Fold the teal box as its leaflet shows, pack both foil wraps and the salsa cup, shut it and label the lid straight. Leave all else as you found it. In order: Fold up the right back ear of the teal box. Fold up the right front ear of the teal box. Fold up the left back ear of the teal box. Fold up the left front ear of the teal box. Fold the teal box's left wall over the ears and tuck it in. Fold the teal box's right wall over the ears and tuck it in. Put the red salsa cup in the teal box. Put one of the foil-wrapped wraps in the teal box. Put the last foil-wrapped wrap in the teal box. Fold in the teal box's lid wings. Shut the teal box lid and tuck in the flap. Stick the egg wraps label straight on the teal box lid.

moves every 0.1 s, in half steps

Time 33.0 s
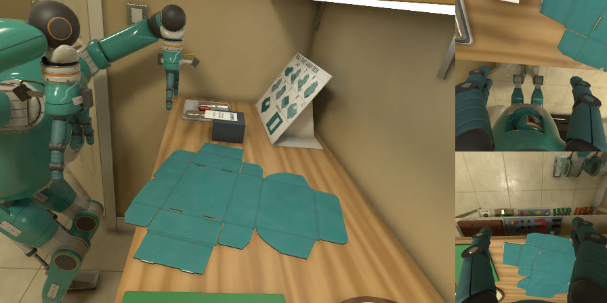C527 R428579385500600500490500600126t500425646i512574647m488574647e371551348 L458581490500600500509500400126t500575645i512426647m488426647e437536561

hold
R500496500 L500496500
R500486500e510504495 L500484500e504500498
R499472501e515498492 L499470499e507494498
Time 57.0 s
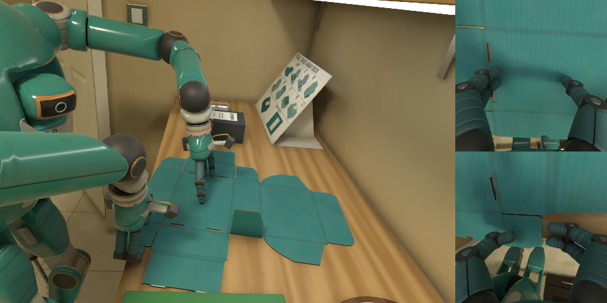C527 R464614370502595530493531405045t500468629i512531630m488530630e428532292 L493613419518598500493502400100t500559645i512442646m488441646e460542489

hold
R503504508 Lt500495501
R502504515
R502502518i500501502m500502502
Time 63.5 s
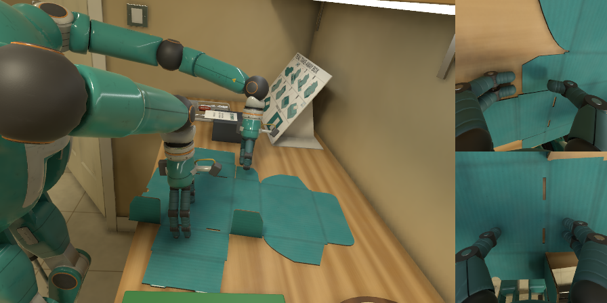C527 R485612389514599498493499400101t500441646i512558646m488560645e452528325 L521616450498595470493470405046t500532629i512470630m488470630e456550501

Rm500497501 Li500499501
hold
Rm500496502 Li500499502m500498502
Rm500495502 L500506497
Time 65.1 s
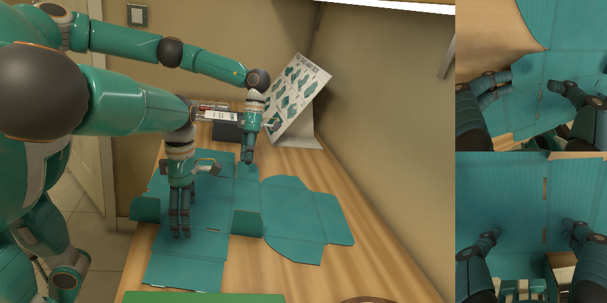C527 R485611389514599497493498400101t500441646i512558646m488560647e453528325 L521608445498593464494464407049t500532629i512466632m488466632e457548501

Rt500504500i500496501 L499476480492500500500i500506498m500506498
Rt500509501i500493501m500493501 L499476477492502500500m500506498
Rt500510501i500492501m500491502 L499480475493502502500m500506498
Rt500508501i500496501m500491502 L499484472i500505499
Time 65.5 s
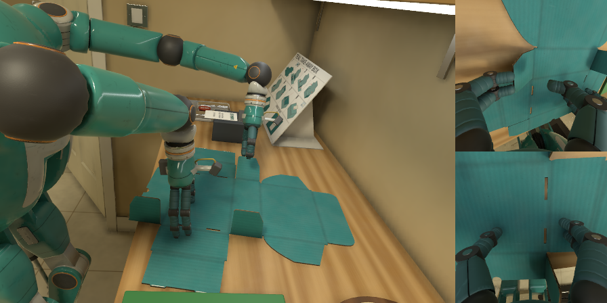C527 R485612390514599498493499400097t500443646i512551647m488562646e453528325 L521603442498592460494460409046t500532629i512469630m488469630e457546501

Rt500505500i500501500m500492501 L499486469m500505500
Rt500503500m500493501 L500488467
Rt500502500i500504499m500494501 L500490467i500501501m500502501
Rt500502500 L500492465
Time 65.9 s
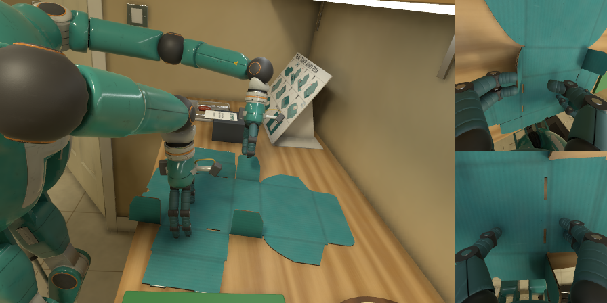C527 R485612389514599498493499400098t500442645i512554647m488561645e453528325 L520599436497592460493460409042t500532629i512473629m488473629e458544498

Rt500501501i500503500 L499496463i500498502m500499502
Ri500502500m500495502 L500498462i500497502m500498502
Ri500502500m500496502 L498504458i500496503m500497503
L500512453503500500500i500495502m500496502
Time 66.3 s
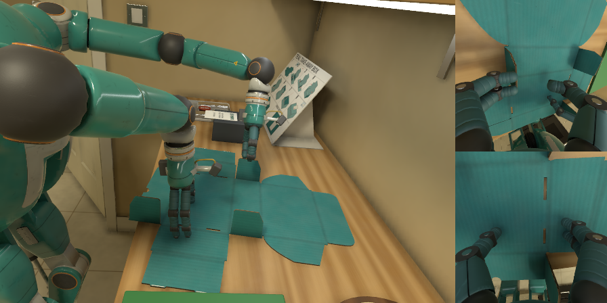C527 R485612389514599498493499400100t500441646i512556647m488561645e452528325 L520598428497591460493460409042t500532629i512473630m488473629e459544494

Rt500501500 L499526450508500500500i500494502
L498540449514500499500m500495502
L499548450514498499500i500497501m500496502
L501550457515498498500i500500499m500497501
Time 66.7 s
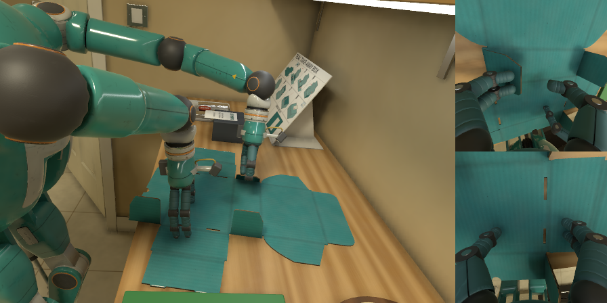C527 R485612389514599498493499400100t500441645i512557647m488561645e453528325 L519606417498595469494469405047t500532629i512468631m488468631e461545482

L499550472511500500500i500501499
L499542483
L501528493
hold
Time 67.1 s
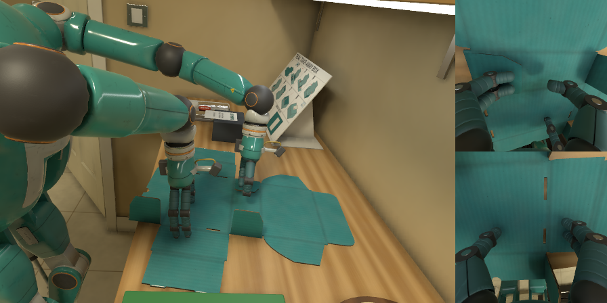C527 R485612389514599498493499400100t500441645i512557647m488561645e453528325 L519613415498596473494473404047t500532629i512469630m488468631e461548475

Lm500500501
hold
L500500500
L488470516496500499500m500501501
L472442537493500499500
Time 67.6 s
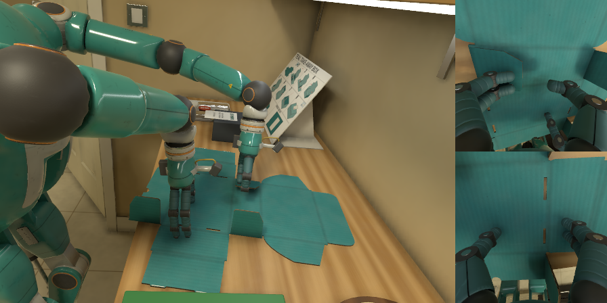C527 R485612389514599498493499400100t500441645i512557647m488561645e453528325 L517608417499596471493471404047t500532629i512469630m488468631e461547480

L450450552494500500500
L427480555m500501499
L419504558e469492605
L420514563
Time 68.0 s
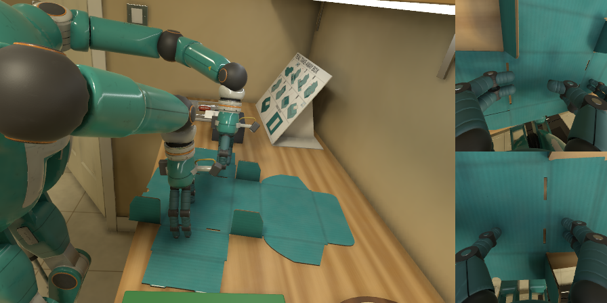C527 R485612389514599498493499400100t500441645i512557647m488561645e453528325 L501604429499595470493470405046t500532629i512469630m488469631e456543503

L420520563
L420520563
L420520563
L420522563
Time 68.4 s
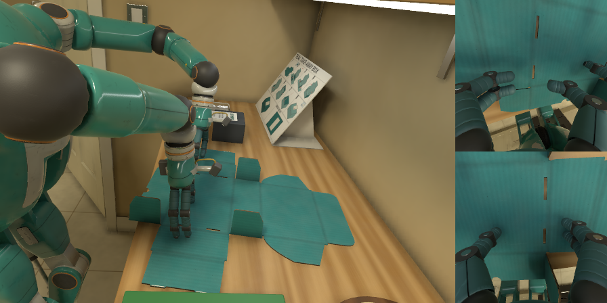C527 R485612389514599498493499400100t500441645i512557647m488561645e453528325 L483608443499595469493469405046t500532629i512469630m488469630e446543522

L422522564
L427520558
L453522536
L481524512
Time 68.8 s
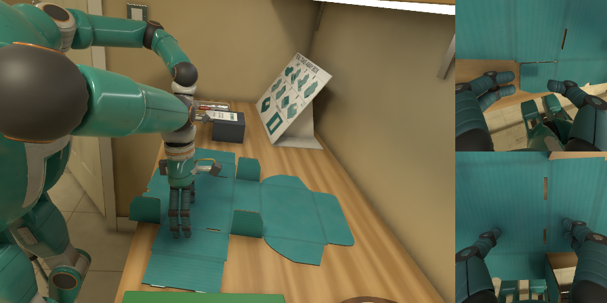C527 R485612389514599498493499400100t500441645i512557647m488561645e452528325 L470613453499595469493469405046t500532629i512469630m488469630e434542535

L497526500
L501524496
L503514497
Lm500499501
hold
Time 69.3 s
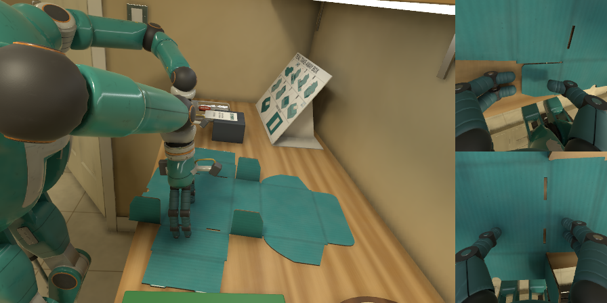C527 R485612389514599498493499400100t500441645i512557647m488561645e452528325 L469616453498595470493470405045t500532629i512470629m488470629e435544534

Li500499502m500498502
L501508496
L500506489m500497503
L498506482i500498503
L498504476
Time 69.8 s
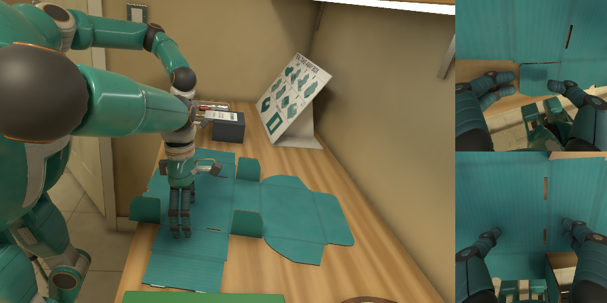C527 R485612389514599498493499400100t500441645i512557647m488561645e453528325 L469615452498595470494470405046t500532629i512469630m488469630e436544534

L496504478
L499500486m500498502
L500494492
L500488494494500500500m500501501
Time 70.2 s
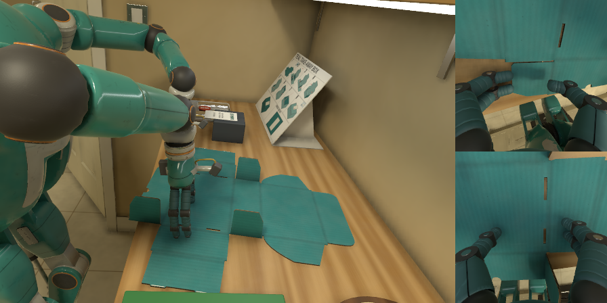C527 R485612389514599498493499400100t500442645i512557647m488561645e453528325 L469615450498595470493470405049t500532629i512466632m488466632e437544532

L501484493493500502500i500503500m500502500e495486506
L501480493493500502500i500504499m500503499
L501476490492500500500i500505498m500504498
L502474486492500500500m500505498
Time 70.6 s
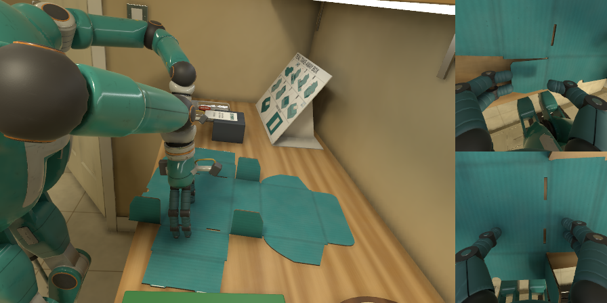C527 R485612389514599498493499400100t500442645i512557647m488561645e452528325 L469610449498594466494466406050t500532629i512465633m488465632e435541534

L502474483492502500500i500506497
L502476480492502500500i500506498m500506498
L502478477490500502500i500507498m500506498
L502480474m500506498
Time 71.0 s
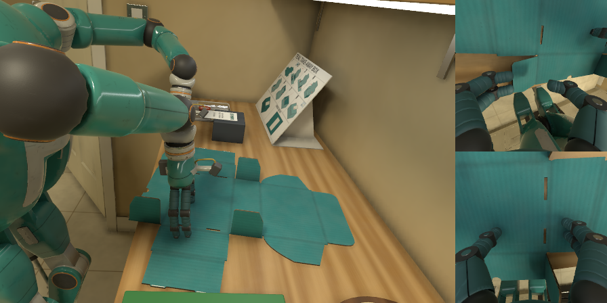C527 R485612389514599498493499400100t500442645i512557647m488561645e452528325 L468605447497592461494461408048t500532629i512468630m488467630e435540535

L500482473i500506499m500506499
L500484470497502500500
L500488467m500503501
L500490467
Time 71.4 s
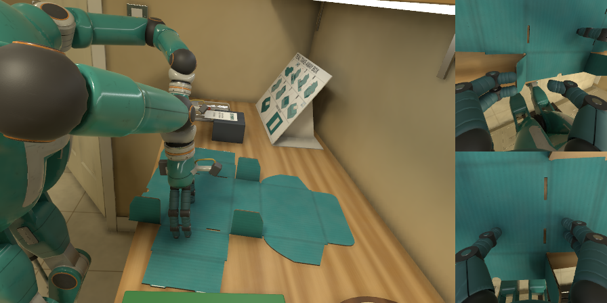C527 R485612389514599498493499400100t500442645i512557647m488561645e452528325 L468600442497592460494460409043t500532629i512473628m488473628e437539532

L501492466i500500502m500500503
L501494463i500498503m500498503
L500498462i500496503m500497504
L500504456500500500500m500495503
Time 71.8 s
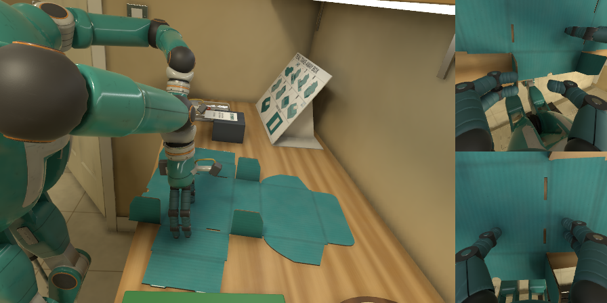C527 R485612389514599498493499400100t500442645i512557647m488561645e452528325 L468598435497592460493460409041t500532629i512474629m488474629e441539528

L500512453503500500500i500494502m500494503
L499526450508500500500i500494502m500493503
L498538449511500500500i500493502m500492503
L499544450513500498500i500498500
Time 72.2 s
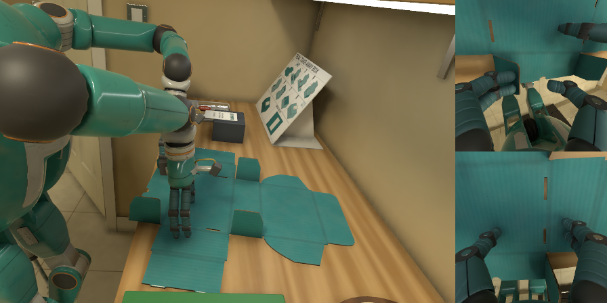C527 R485612389514599498493499400100t500442645i512557647m488561645e452528325 L467602425497594465493465407047t500532629i512469631m488468632e449542517

L500550459515500498500
L502548472511500500500i500501499e522516455
L502542483e512514475
L501526493m500500499
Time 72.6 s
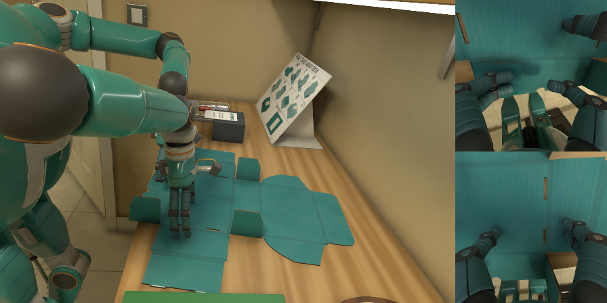C527 R485612389514599498493499400100t500442645i512557647m488561645e453528325 L467612418498596473493473404048t500532629i512469631m488466632e454546508

L500510497m500501499
Lm500501500
hold
L504498501m500502501
L519470515494500500500
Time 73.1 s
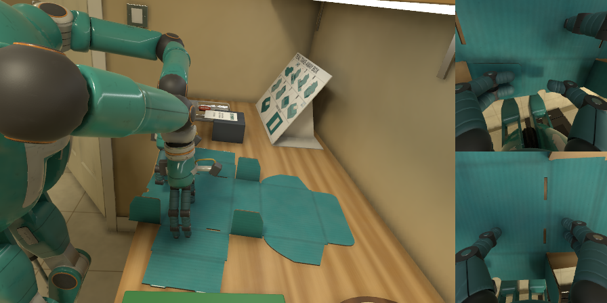C527 R485612389514599498493499400100t500442645i512557647m488561645e453528325 L467613419498596473493473404047t500532629i512469630m488468630e454546507

L539442531493500499500
L563450541494500500500m500501501
L578478551m500501500
L573502565
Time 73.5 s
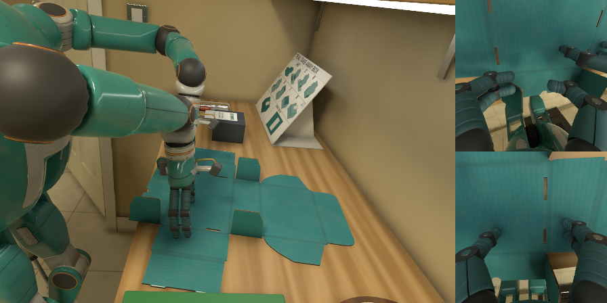C527 R485612389514599498493499400100t500441645i512557647m488561645e453528325 L479604427498595469493469405046t500532629i512469630m488469631e451541514

L558512581m500500499
L549516591
L546516594
L545518593
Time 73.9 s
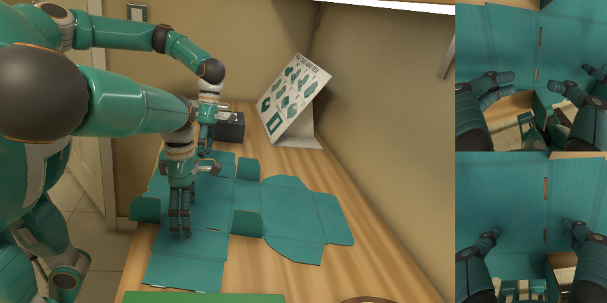C527 R485612389514599498493499400100t500441645i512557647m488561645e453528325 L490606446498595469493469405046t500532629i512469630m488469630e445542523

L541518595
L529522598
L517526594
L508526562
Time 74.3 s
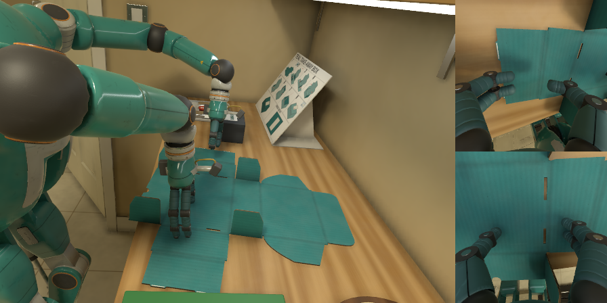C527 R485612389514599498493499400100t500441645i512557647m488561645e453528325 L496611467498595469493469405046t500532629i512469630m488469630e439543531

L504526528
L503526506
L501524499
L501516499
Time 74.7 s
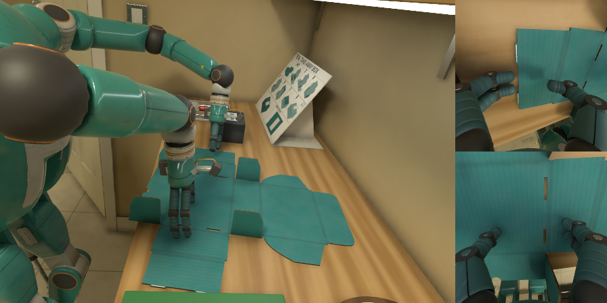C527 R485612389514599498493499400100t500442645i512557647m488561645e453528325 L496615471498595469493469405046t500532629i512469630m488470630e438545531

Li500500501
L501508499m500499501
hold
Li500499502m500498502
L502506491i500498502
L502506486
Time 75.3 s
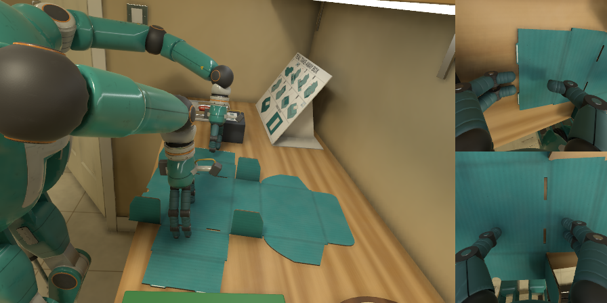C527 R485612389514599498493499400100t500442645i512557647m488561645e453528325 L496616471498595469493469405046t500532629i512470630m488470630e438545531

L501506482m500498502
L501504482m500498502
L501500487
L501496493
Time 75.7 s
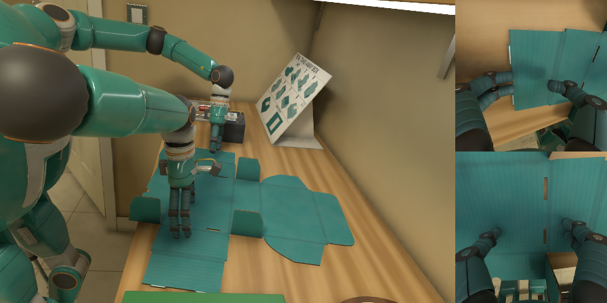C527 R485612389514599498493499400100t500442645i512557647m488561645e453528325 L497615469498595470493470405048t500532629i512467631m488467631e439545530

L501488493496500502500
L501482493494500500500m500501500
L501478490494500500500i500503499m500502499
L500476489493500502500i500504499m500503499
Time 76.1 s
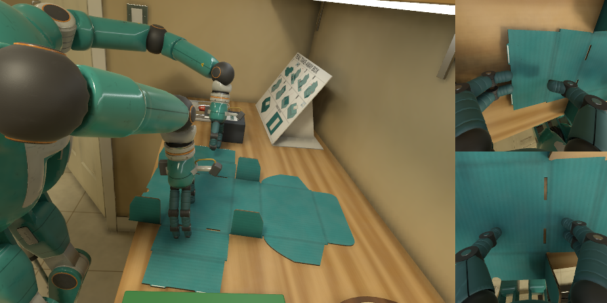C527 R485612389514599498493499400100t500442645i512557647m488561645e453528325 L496612468498595468493468406050t500532629i512466632m488466632e438544531

L499474486492500500500i500505499m500505499e497486503
L499476483492500500500i500506498
L501476479490500502500i500507498m500507498
L500480476490500502500
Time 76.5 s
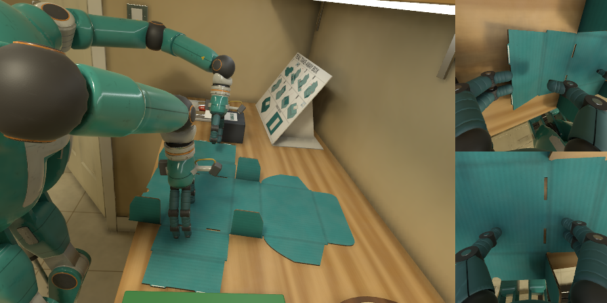C527 R485612389514599498493499400100t500442645i512557647m488561645e452528325 L496606467498593462494462408050t500532629i512466631m488465632e438541532

L499480475i500507498m500508498
L499482469i500507499
L499486466i500507499m500507499
L497488465m500506500
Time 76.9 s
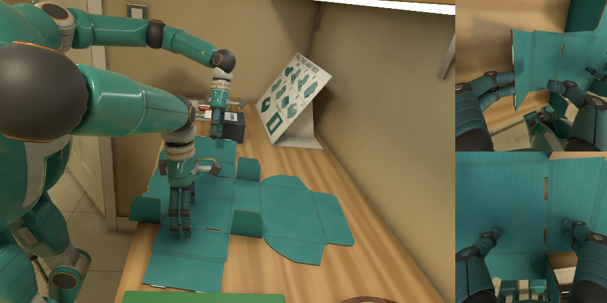C527 R485612389514599498493499400100t500442645i512557647m488562645e452528325 L496601463498592461494461408045t500532629i512471629m488470629e438540531

L499492463
L499496469i500501501
L501502499i500499502m500500502
L504512531i500497503m500498503
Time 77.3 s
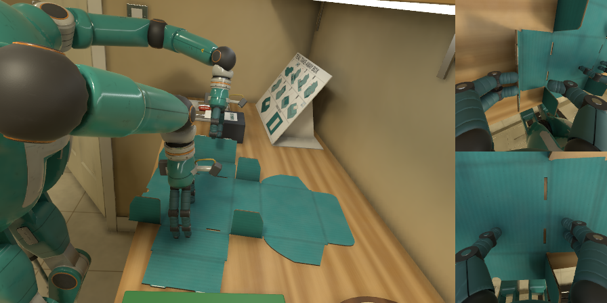C527 R485612389514599498493499400100t500441645i512557647m488561645e452528325 L496599459498592460493460408041t500532629i512474629m488474629e440539530

L506530552501500501500i500496503m500497503
L506544555506500500500i500496501m500497501
L504558534513500498500m500497500
L503562503517500499500
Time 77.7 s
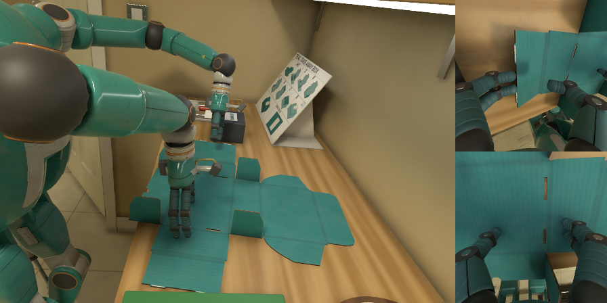C527 R485612389514599498493499400100t500442645i512557647m488561645e452528325 L497608469498593464493464407045t500532629i512470631m488471631e437542532

L500542462
L496512434
L496478436499500499500
L498454452496500499500
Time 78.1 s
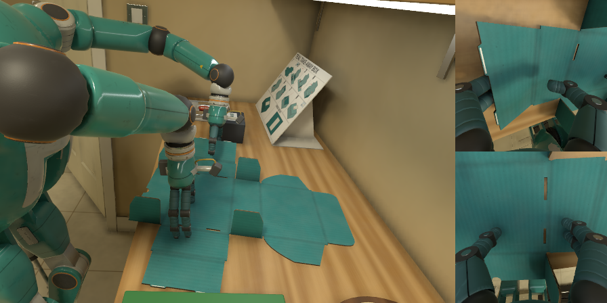C527 R485612389514599498493499400100t500442645i512557647m488561645e452528325 L496611459498595468493468405046t500532629i512469631m488469631e442544527

L500444459
L498446455499500501500
L498450449501500501500i500501499e524472474
L498456443506500500500
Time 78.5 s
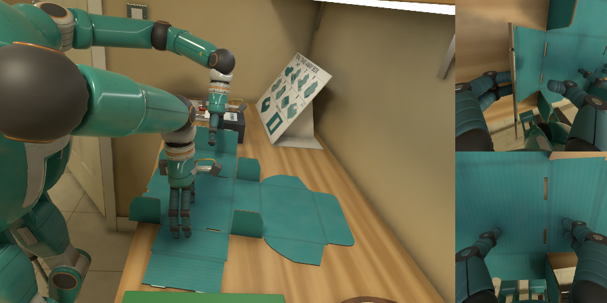C527 R485612389514599498493499400100t500442645i512557647m488561645e452528325 L495599449498595468493467406047t500532629i512468631m488468631e446539523

L498466438510500501500
L499474434513500501500
L497484429508500500500
L496490428506500500500i500501500m500502500
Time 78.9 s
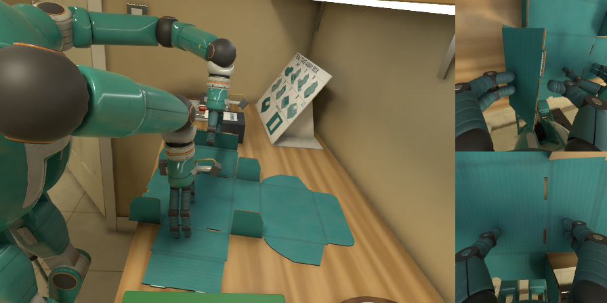C527 R485612389514599498493499400100t500442645i512557647m488561645e453528325 L494592435498597475493475404047t500532629i512469630m488468631e453534512

L497496429
L499498434
L500500459m500502499
hold
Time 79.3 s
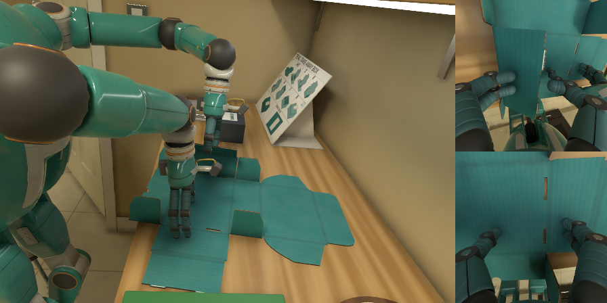C527 R485612389514599498493499400100t500441645i512557647m488561645e453528325 L493591423498597476493476403046t500532629i512469630m488469631e457534502

L503502500
hold
hold
hold
L503504500m500500501
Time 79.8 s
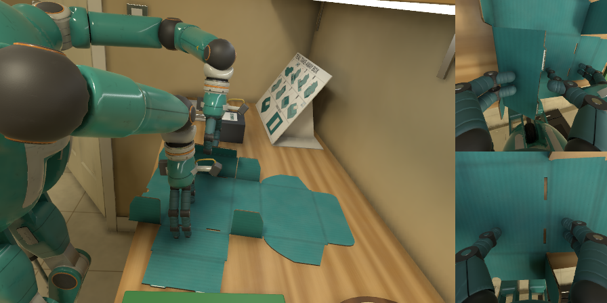C527 R485612389514599498493499400100t500442645i512557647m488561645e453528325 L493591423498597476493476403046t500532629i512469630m488470630e457534502

L506504500i500499501
Lm500499501
hold
hold
L504498539m500499501
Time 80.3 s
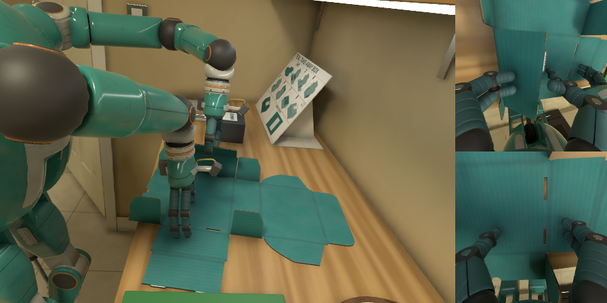C527 R485612389514599498493499400100t500442645i512557647m488561645e453528325 L494591423498597476493476403046t500532629i512469631m488470630e457534502

L508492583
L508490600500500500500m500499501
L508490595503500500500i500501499m500499500
L505484586506500500500
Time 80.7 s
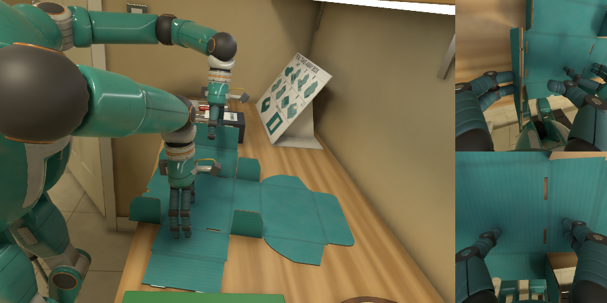C527 R485612389514599498493499400100t500442645i512557647m488561645e453528325 L495589442499597477493477403047t500532629i512469631m488469631e451533516

L496476572506500500500m500500499
L472466537501500499500e470470538
R498516496t500500501m500496501 L448462498497500494500
R503494500501500499500t500498501i500503500m500498502 L429478470493498490500
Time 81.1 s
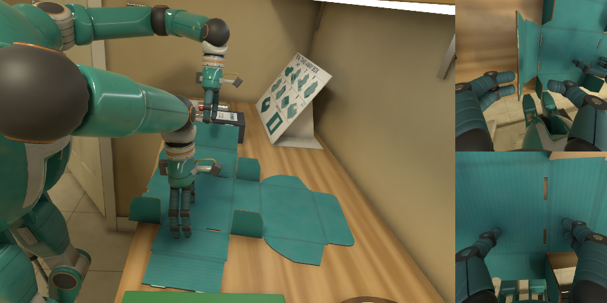C527 R485612389514599498493499400100t500441645i512557647m488561646e452528325 L489582451501597477493478403046t500532629i512469630m488469630e444527525

R507470510500500497500t500494500i500507500m500502501 L418500457490498488500
R517466526498500496500t500492500i500509500m500506501 L412508454489498485500
R521482539496500496500m500506500 L413510455489498485500
R524498541494500495500 L418526457488500489500
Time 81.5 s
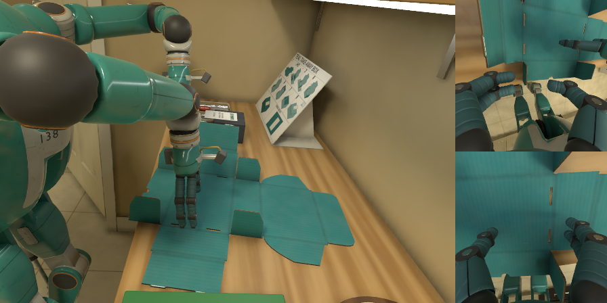C527 R488606394516599496493497400114t500434646i512565647m488565647e454526329 L470582441513595471492472405046t500532629i512469630m488469630e439527530

R526500540493500493500 L425542458488500489500
R521506533494500495500 L432556459488500489500
R515512525496500496500 L439564463487500491500
R508522512 L455568472490500493500
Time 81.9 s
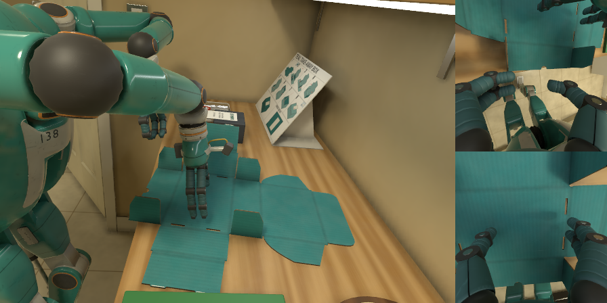C527 R493607401520598492493493400116t500433646i512566647m488566647e457527339 L455593432521590462489464407046t500532629i512469630m488469630e441535529

R502528504 L474566484494500497500e504552493
R500534500 L490568493e498546496
R499532499 L497564500e496544499
R497528497 L500540503500500500500e496528502
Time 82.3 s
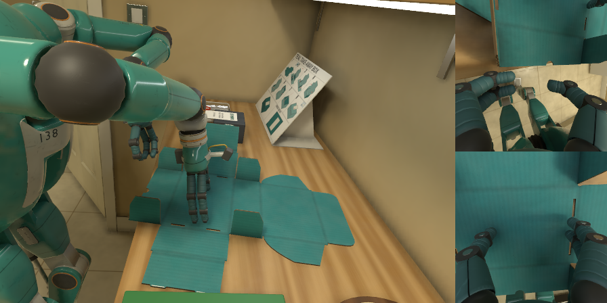C527 R493611402521597493493495400116t500433645i512566647m488566647e457529340 L452607430522589460488462408046t500532629i512469630m488469630e441546528

L501516501
hold
hold
hold
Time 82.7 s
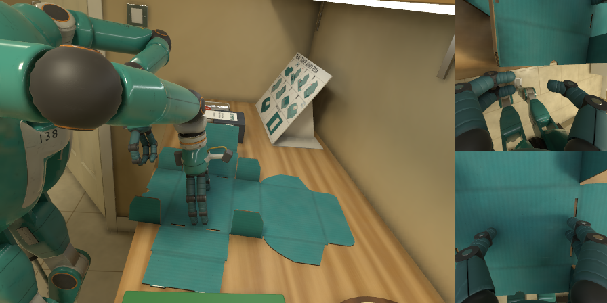C527 R493611402521598496493498400116t500433645i512566647m488566647e457530338 L451609430522589460488462408046t500532629i512469630m488469630e441548528

hold
L504498501
L506496503
hold
hold
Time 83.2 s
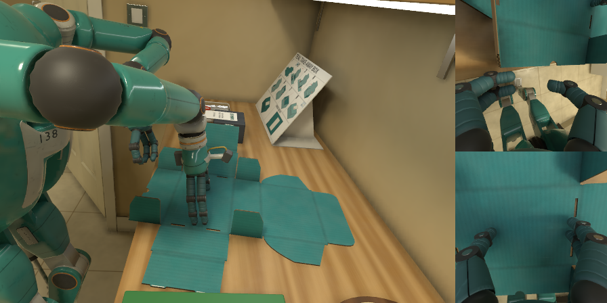C527 R493611402521598496493498400116t500433645i512566647m488566647e457530338 L452608430522589460488462408046t500532629i512469630m488469630e441547528

L501500501
hold
L510498498
Rm500499499 L525492493499500504500
L534484493500502508500
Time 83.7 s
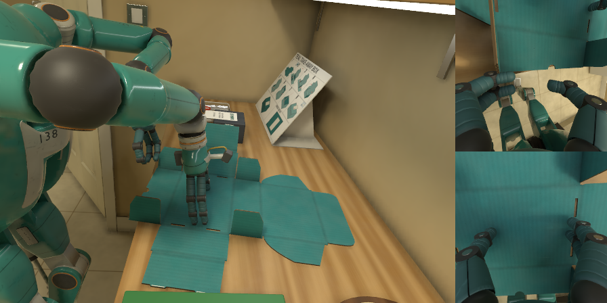C527 R493611402522598496493498400116t500433645i512566647m488566646e457530338 L454607429520589460489461408046t500532629i512470630m488469630e441546527

L534476496502502513500
Rm500501500 L541472497502504515500i500499501
L545472498501504517500
Rt500502501 L547474497501504517500i500498502
